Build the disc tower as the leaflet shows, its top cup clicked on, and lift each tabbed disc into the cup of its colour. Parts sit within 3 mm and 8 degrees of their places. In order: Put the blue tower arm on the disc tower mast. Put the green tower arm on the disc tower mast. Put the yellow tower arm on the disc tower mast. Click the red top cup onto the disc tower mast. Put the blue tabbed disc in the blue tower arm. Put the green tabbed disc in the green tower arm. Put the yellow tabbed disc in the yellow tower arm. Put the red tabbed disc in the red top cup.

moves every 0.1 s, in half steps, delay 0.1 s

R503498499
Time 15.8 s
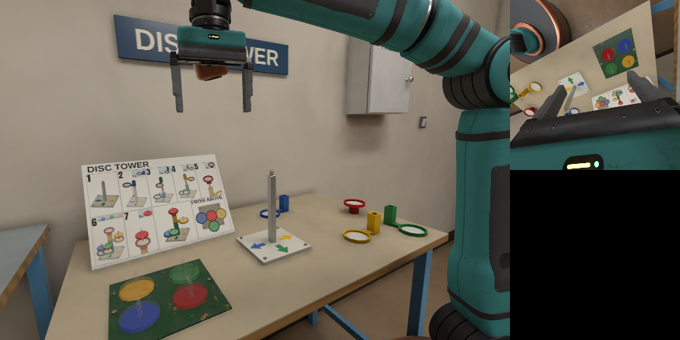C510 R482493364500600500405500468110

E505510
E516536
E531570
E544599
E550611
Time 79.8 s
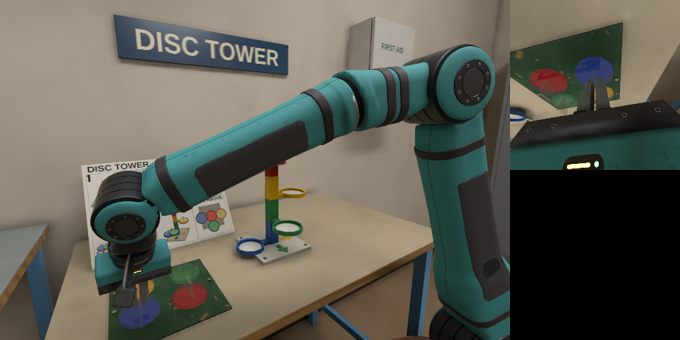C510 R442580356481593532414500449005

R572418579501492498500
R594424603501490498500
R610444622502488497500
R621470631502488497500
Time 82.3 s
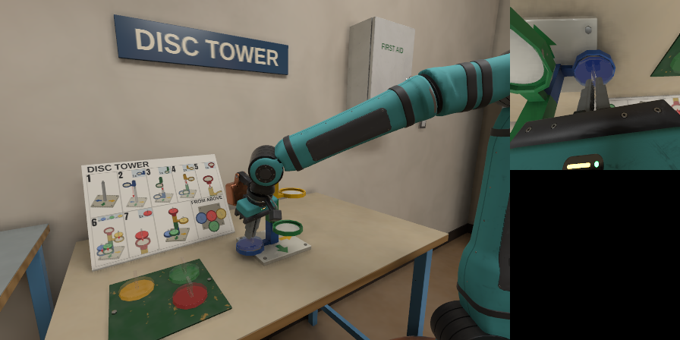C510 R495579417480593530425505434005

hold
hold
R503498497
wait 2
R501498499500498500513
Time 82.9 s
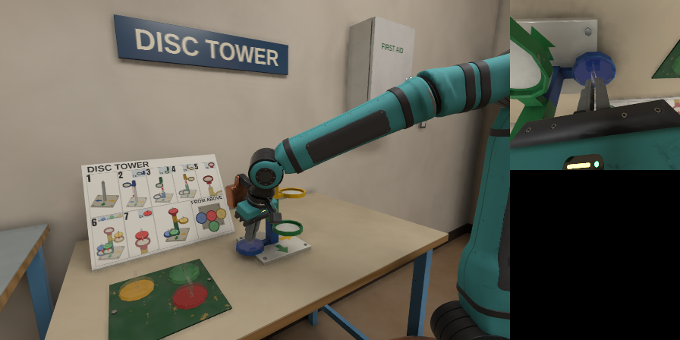C510 R495580417480593530425505434005

hold
hold
hold
hold
hold
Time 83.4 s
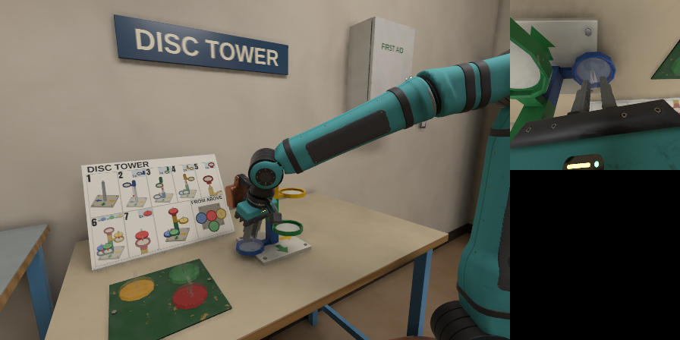C510 R495580417480593530426505433018

R504480498500498500536
R505462494501494501500
R495444485502480504500
R483440471503464506500
R462450456503444508500
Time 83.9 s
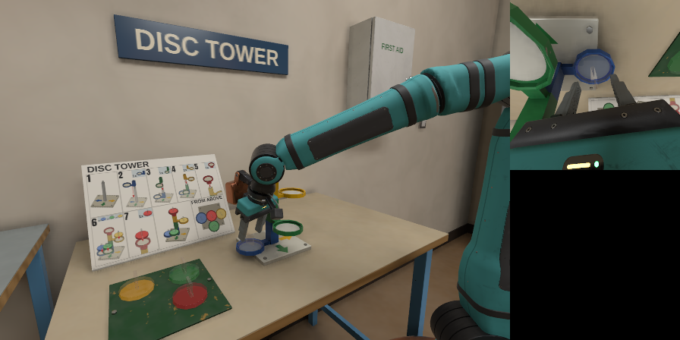C510 R495576416478593530428505431054

R445466442504428510500
R431482432502416512500
R424494426502410513500
R420504424498408514500
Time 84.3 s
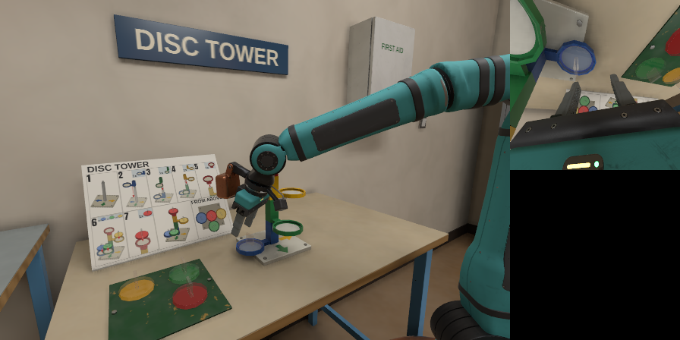C510 R488570409466591522454504411054

R418510424497408516500
R417514427495408515500
R416514435494410515500
R421512451494416512500
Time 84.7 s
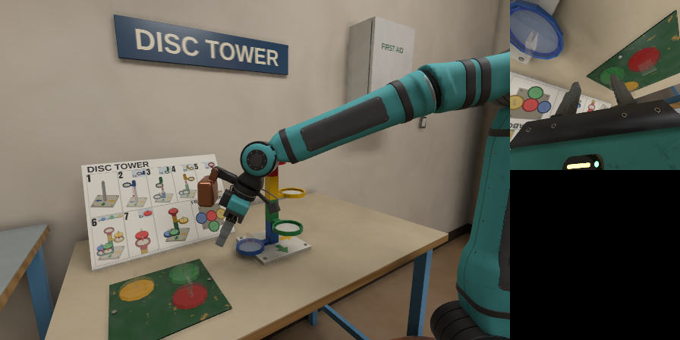C510 R475571397454589501501502400054

R425510470492426511500
R441506489494444509500
R456502505495462507500
R475498511497478503500
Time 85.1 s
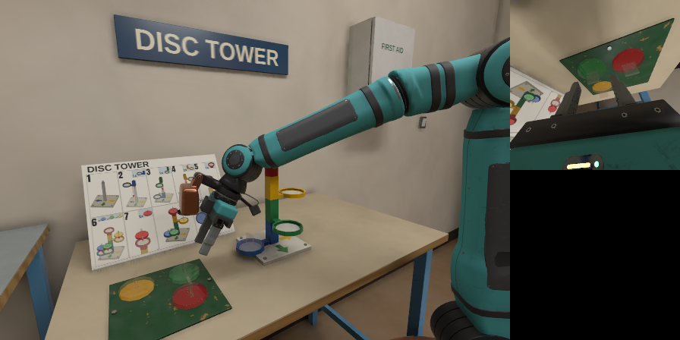C510 R463573391453586479541501409054

hold
hold
hold
hold
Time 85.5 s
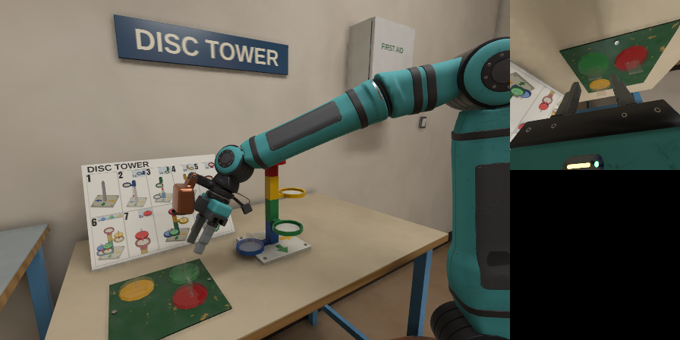C510 R460574393455585474550500413054

R492516493
R484532488
R477544484500502500500
R477544484
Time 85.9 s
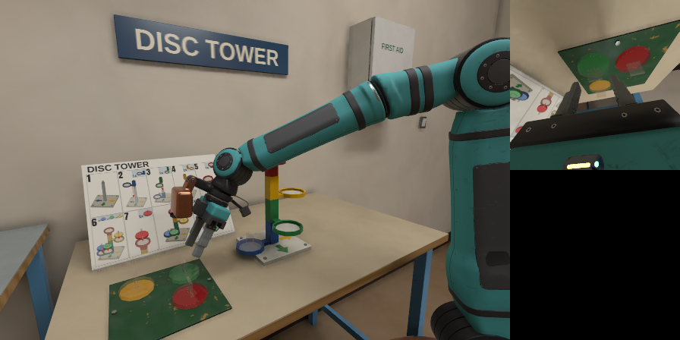C510 R458576392455585473550500413054

R482536487
R487528490
R492518493
hold
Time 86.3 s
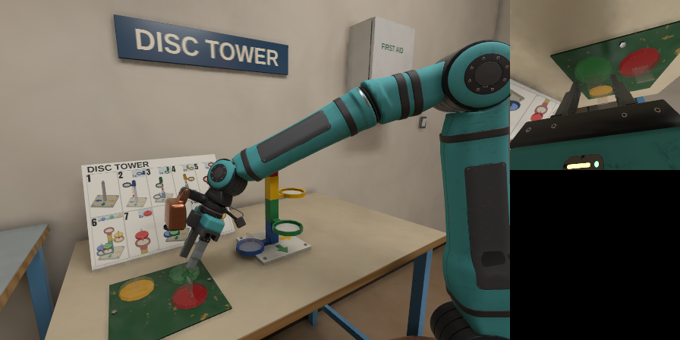C510 R455583390455585474549500413054

hold
hold
hold
R500496500502500501462
hold
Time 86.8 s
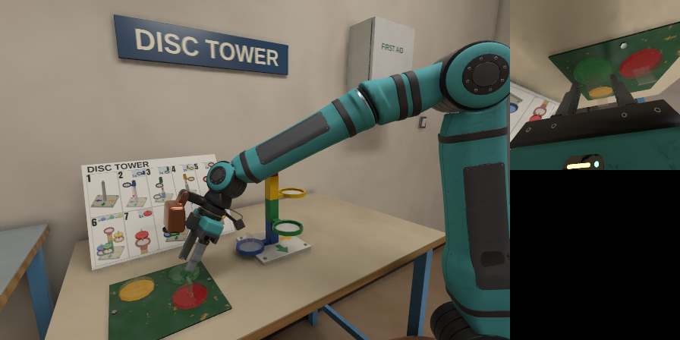C510 R455583390454585474549500413054

hold
R503496499
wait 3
R504478500499502502500
R511458501499506502500
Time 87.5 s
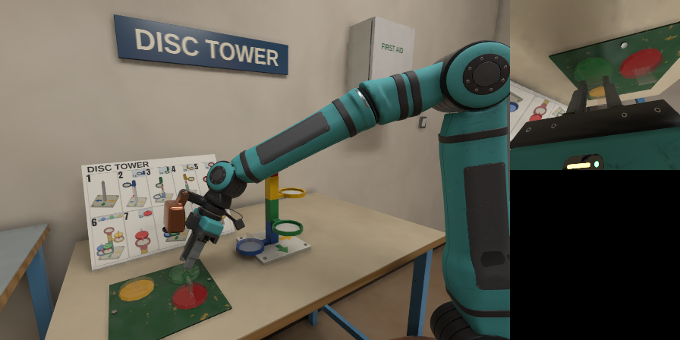C510 R455583390454585474549500413029

R527436506499518502500
R550424509499532502500
R578422512499546502500
R602420509501558503500
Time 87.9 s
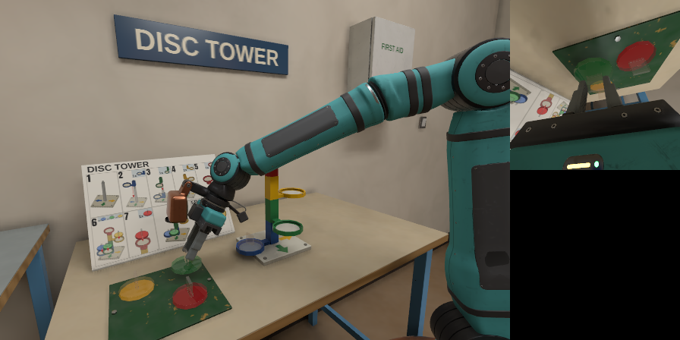C510 R457576391452585477543500410029

R619426505501566503500
R628434500501570503500
R633444498502572502500
R637450498502572502500
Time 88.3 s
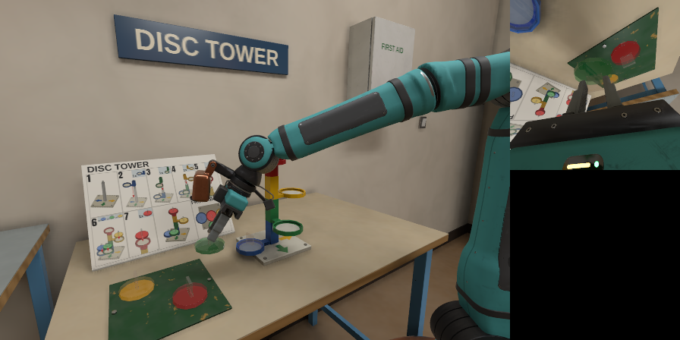C510 R474565392446584494512500401029

R640456501502572504500
R641462508502572504500
R642470522503574504500
R637480537502572501500
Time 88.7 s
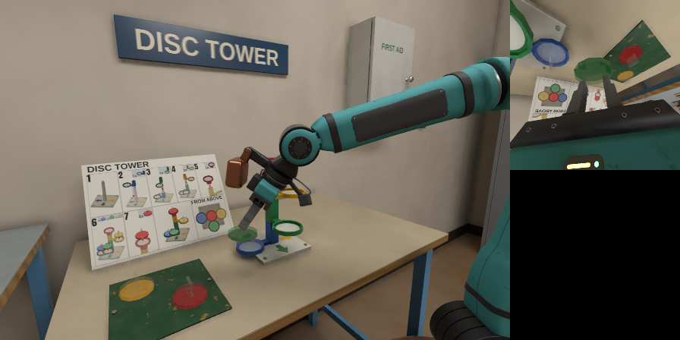C510 R495558392446583515474500404029

R621492555503566501500
R604504565504556500500
R576510566503542498500
R556514561503532498500
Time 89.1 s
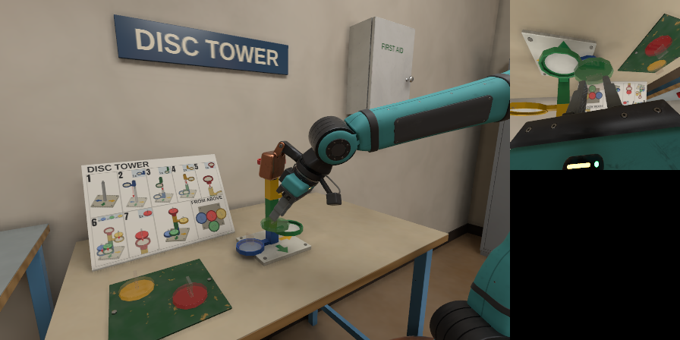C510 R514556399454582533441500419029

R536514551502522499500
R523512538502514499500
R513508523
R506504511
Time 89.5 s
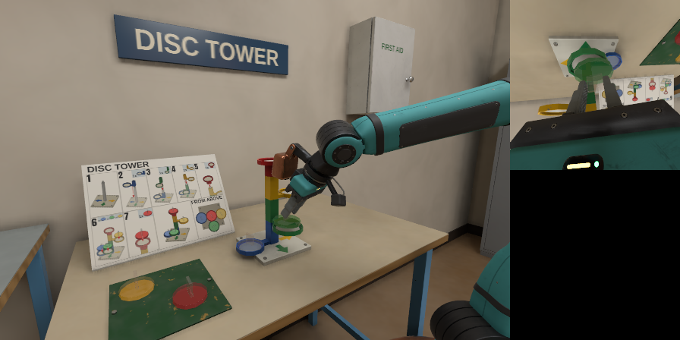C510 R522558408460582541430501428029

R503500503500502500500
hold
hold
hold
hold
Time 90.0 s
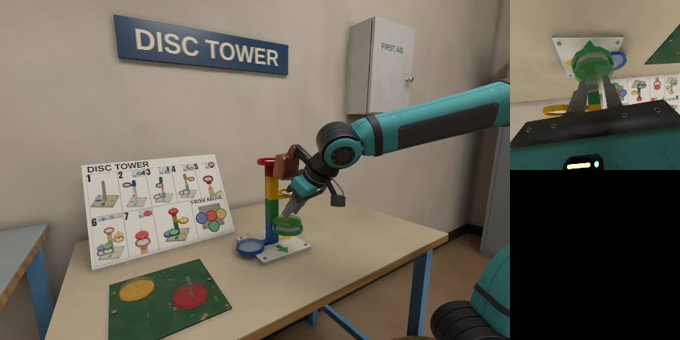C510 R522559409461582541429501430029

hold
R499500499
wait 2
R499502499
R499506499
R499512499
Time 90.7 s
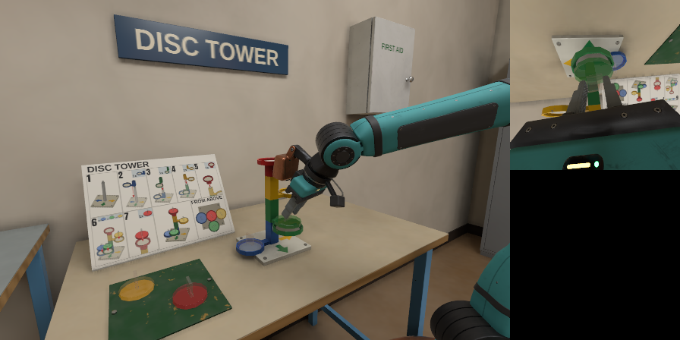C510 R522559409461582541429501430029

R499514499
R499514499
R500512497
hold
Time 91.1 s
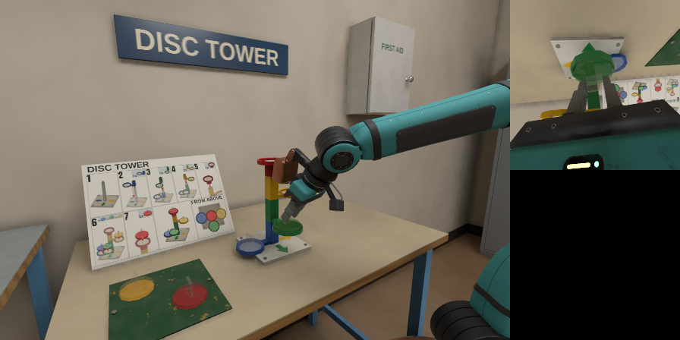C510 R522562409461582541429501430029

R501504499
hold
hold
hold
R500498497500500500513
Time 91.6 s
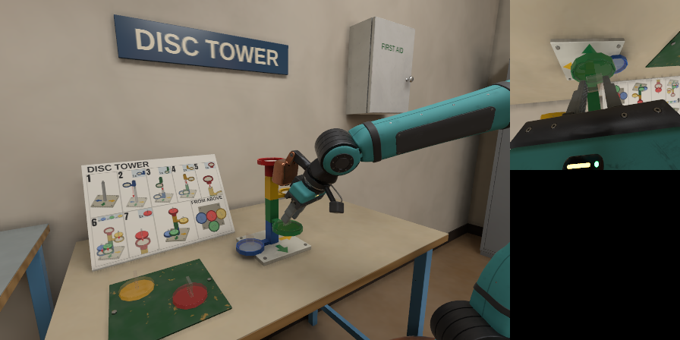C510 R522563409460582541429501430029

hold
hold
hold
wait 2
R511490486
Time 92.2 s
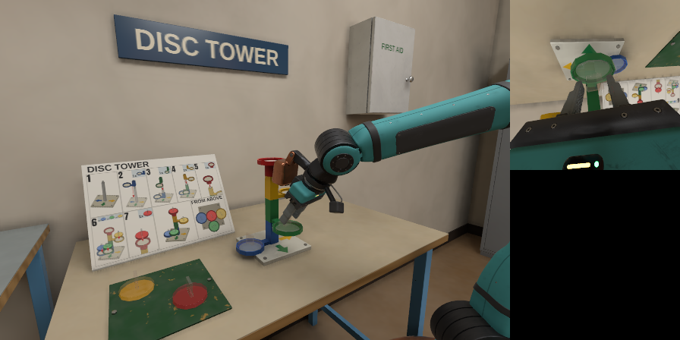C510 R522563409461582541429501430042

R517482472
R508474449500504500500
R486472432499506499500
R441478420497510497500
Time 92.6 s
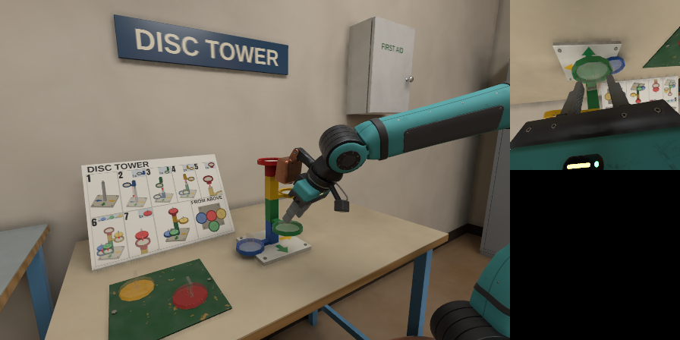C510 R524560405461582542428501430042

R401488413496512496500
R369498412494514495500
R347506415494514495500
R339510423493514496500
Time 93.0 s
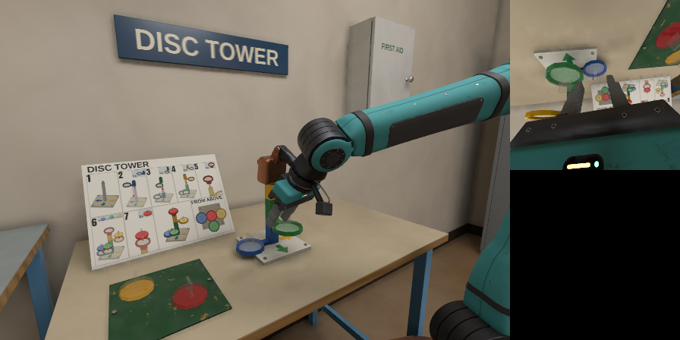C510 R509558392465584542424501435042

R336514428494514498500
R335516431494514498500
R333520434494514498500
R333524440494514498500
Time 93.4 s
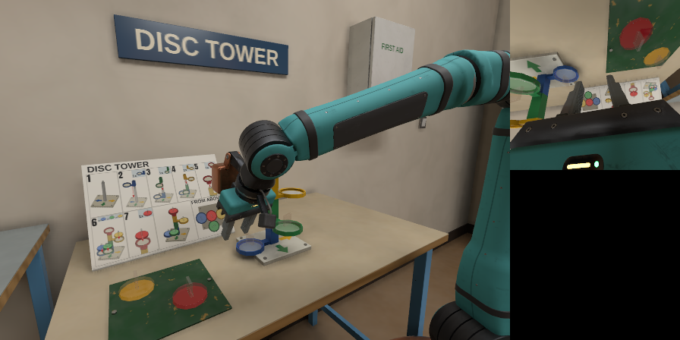C510 R484560381470586542419501441042

R332528446494512498500
R331532452494512498500
R334538460496510499500
R346542473496508500500
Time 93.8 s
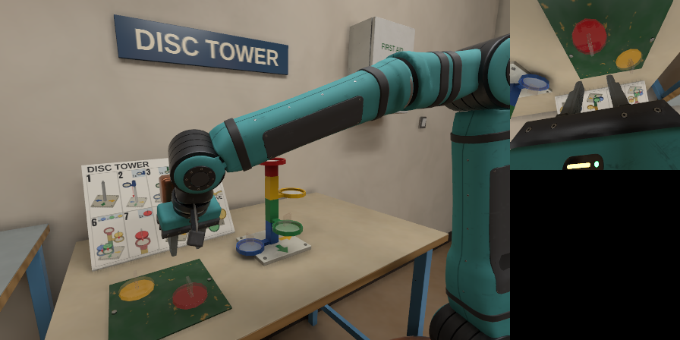C510 R457565373475588541415501447042

R367544484497506501500
R398536495
R430528501
R462516501
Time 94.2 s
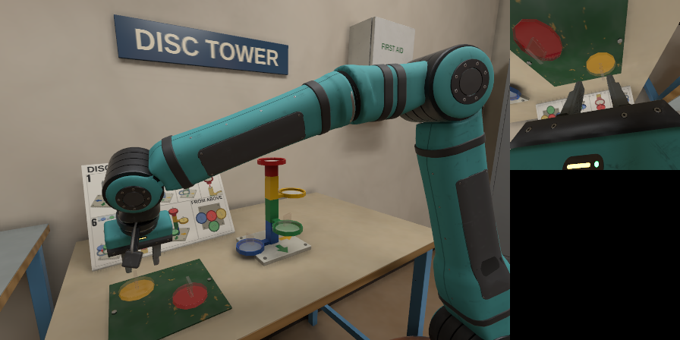C510 R437572370477588541413500450042

hold
R496500500500500500500
hold
hold
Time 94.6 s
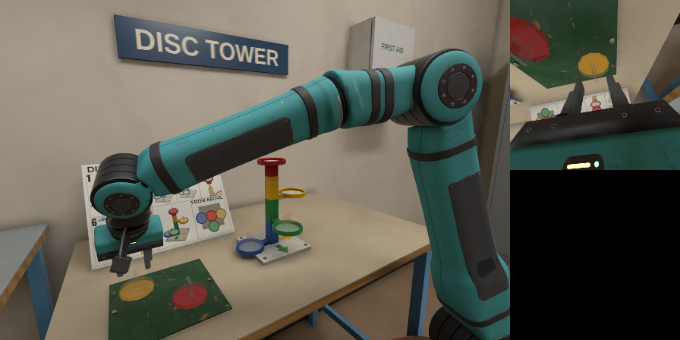C510 R433574371477588541413500450042

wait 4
R505496499
hold
hold
R503496499
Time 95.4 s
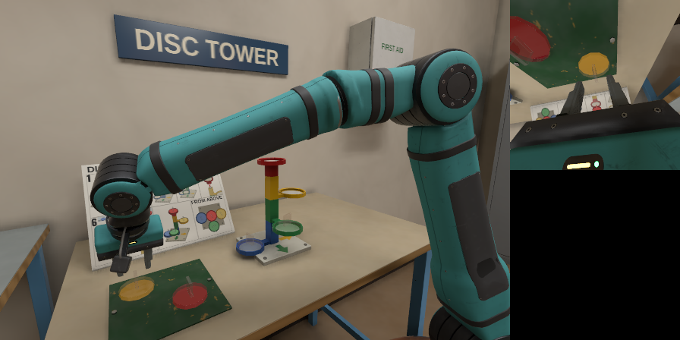C510 R433573371477588541413500450042

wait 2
R498514508500500500488
R493532517
R488544521
R488544521
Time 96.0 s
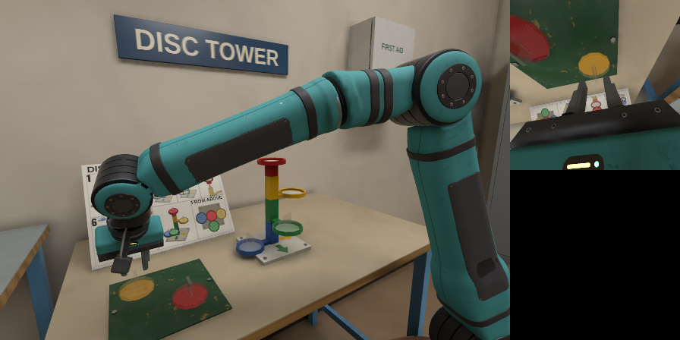C510 R433575372477588541413500450030

R491536516
R495528513
R497518510
hold
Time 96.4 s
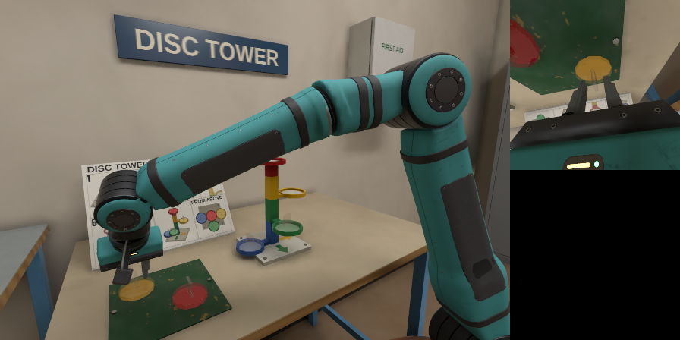C510 R431582375477588541413500450030

R502500501
hold
hold
R503496499502502501470
hold
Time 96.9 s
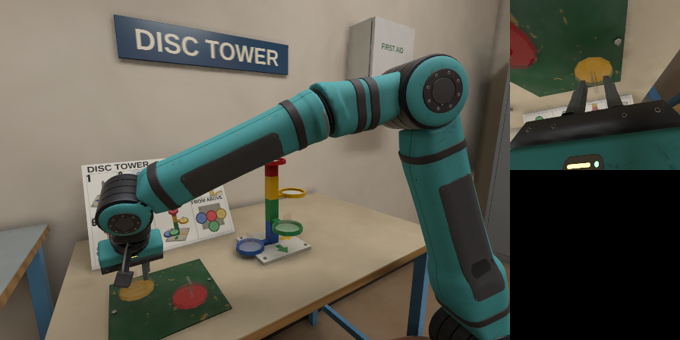C510 R431583375477588541413500450030

hold
R501498498500500500500
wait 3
R505478498
R512460500
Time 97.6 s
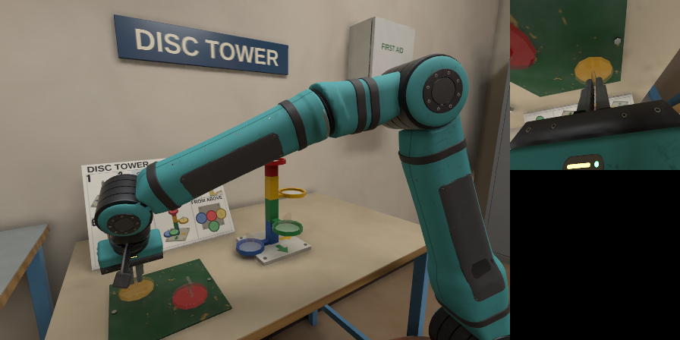C510 R431583375477588541413500451006

R535440506499498502500
R567430515499496502500
R605424525499492502500
R634418536501490503500
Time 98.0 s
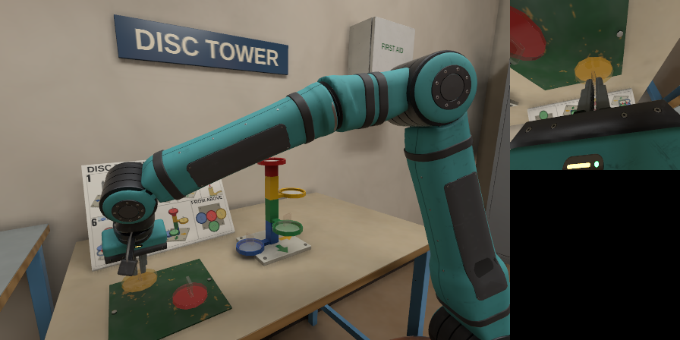C510 R434577376477588541413500450006

R652418541501490503500
R662420545501490503500
R666424548499492502500
R668424550500492500500
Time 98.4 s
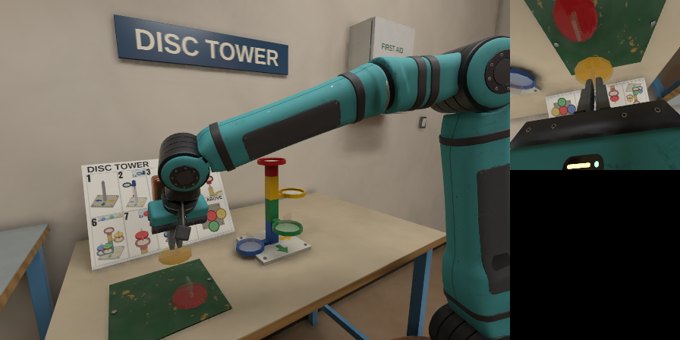C510 R456564382473588539416498445006

R668426551500492500500
R667426549500490500500
R667428551499490502500
R666430554499490502500
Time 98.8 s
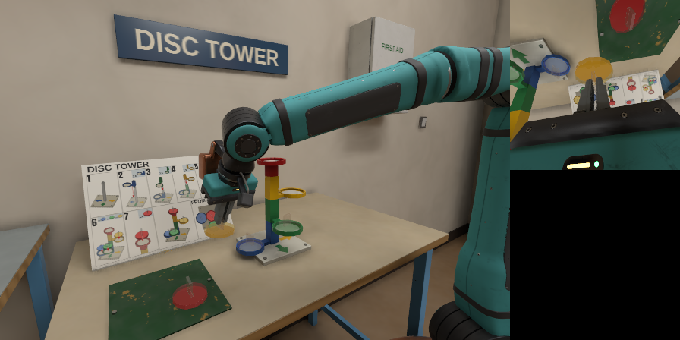C510 R481553390470588538419498441006

R667432560499490502500
R666434567502490501500
R660440578502490501500
R652446588502490501500
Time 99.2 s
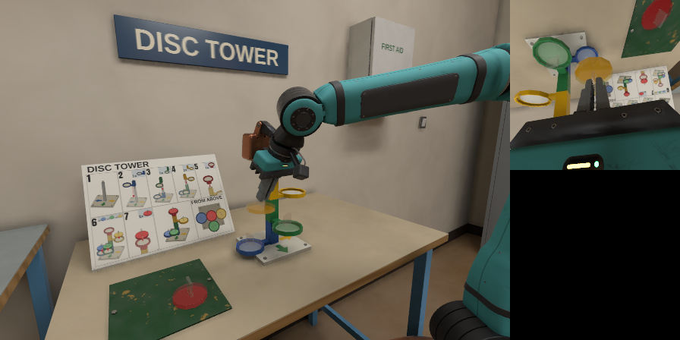C510 R507543399467588535423496437006

R628460600500490500500
R604474606500490500500
R570492611501492501500
R537508613501494501500
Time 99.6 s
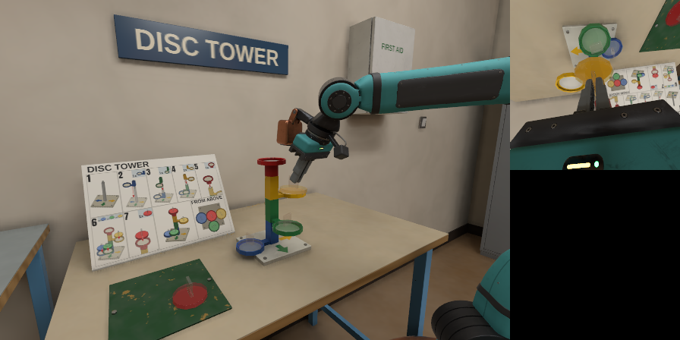C510 R528536414464588532427495432006

R511518604501496501500
R492524589
R482524567501498501500
R481520548
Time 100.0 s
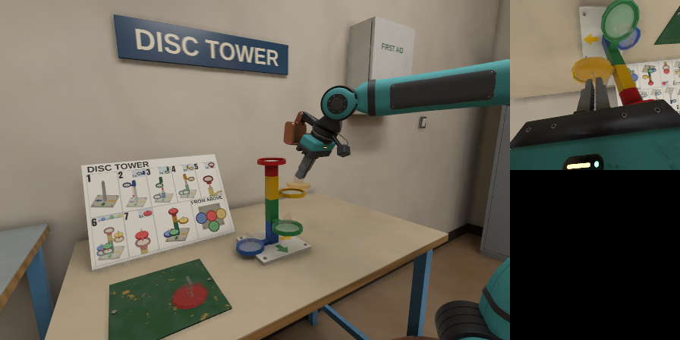C510 R533538430463587531429494430006

R485514530
hold
hold
hold
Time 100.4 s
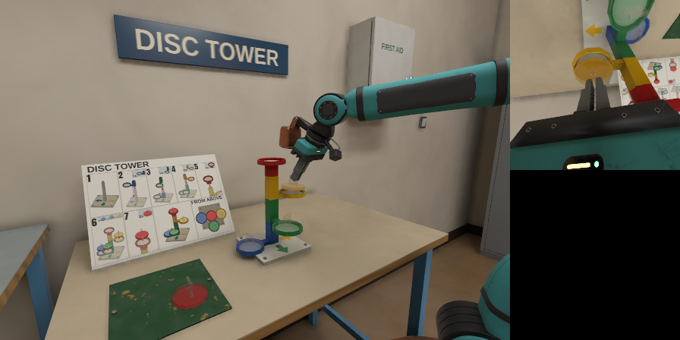C510 R530541436462587531429494430006

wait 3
R499498499
R497498497
hold
hold
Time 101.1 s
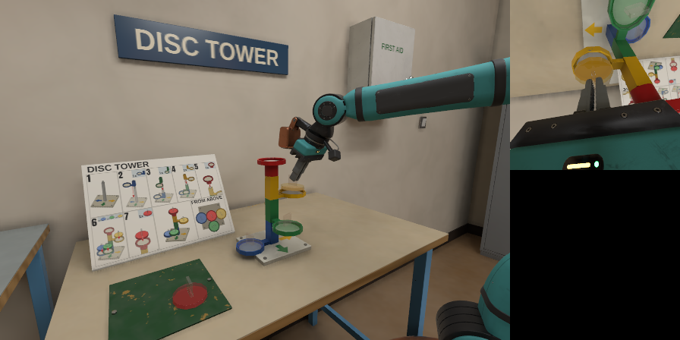C510 R530541436462587531429494430006

hold
R501498499
R501502499500498500500
R501508499
R501512499
R501514499
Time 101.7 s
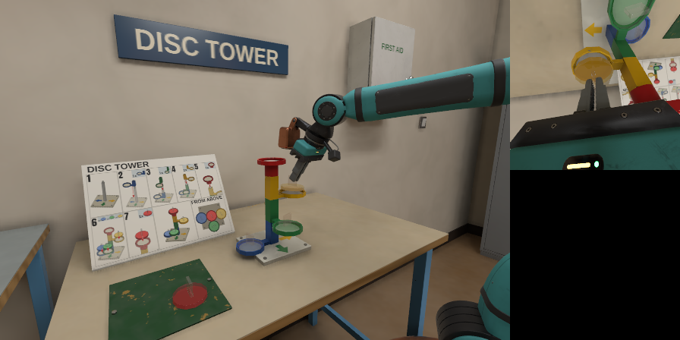C510 R529542436462587531430494429006

R501514499
R500512497
hold
hold
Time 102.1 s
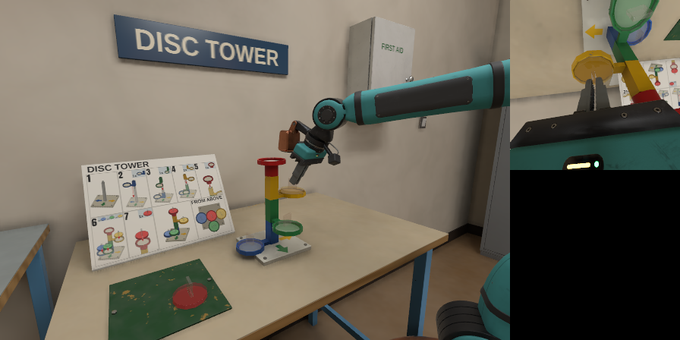C510 R530544437462587531430494429006

hold
R501498499
hold
hold
R501498499500500500513
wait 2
